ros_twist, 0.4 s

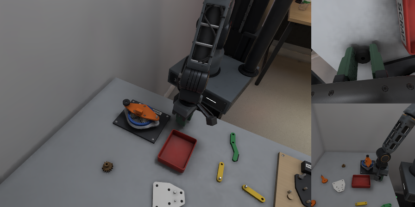R 349 99 24, 0 -1 -100, 100 -1 0, 25. Base. Camera 758 279 566, -54 -41 -74, -65 76 5

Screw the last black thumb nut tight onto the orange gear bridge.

twist: {linear: {x: 0.029, y: -0.017, z: 0.133}, angular: {x: 0.02, y: 0.01, z: 0.58}}
gripper: {position: 0.015}
cmd_vel: {linear: {x: 0.000, y: 0.000}, angular: {z: 0.000}}
